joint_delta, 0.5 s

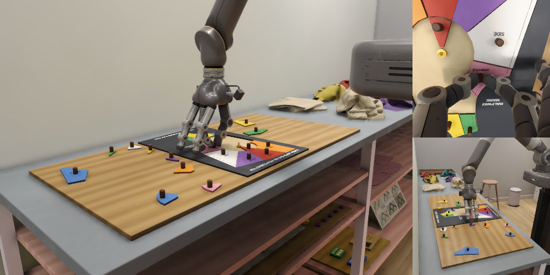R joints 0 50 8 99 -17 37 -94, 616 71 42, -1 4 -100, -10 99 4, 6, tips 0 -16 176, 30 94 177, 0 13 178, -30 98 175. Torso joints 808. Base. Camera -153 670 315, 77 -58 -26, -60 -80 -3

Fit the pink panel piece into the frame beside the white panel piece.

R498499499501501499505508t500495500i500500500m500505500r500500500 B500500500
